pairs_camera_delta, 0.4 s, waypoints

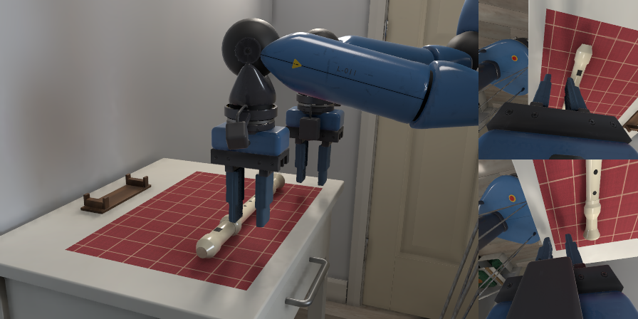R 133 30 890, -1 96 28, -93 -12 36, 29. L 14 75 675, -1 96 28, -92 -11 36, 29. Base. Camera 307, 1 -96 -27

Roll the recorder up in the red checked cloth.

R: position x=-3 y=+19 z=+1 rotation rx=-0.2 ry=+0.0 rz=+0.1 | L: position x=+6 y=+37 z=-49 rotation rx=-0.3 ry=+0.0 rz=+0.1 | base forward=+0 left=+0 turn_left=+0.0
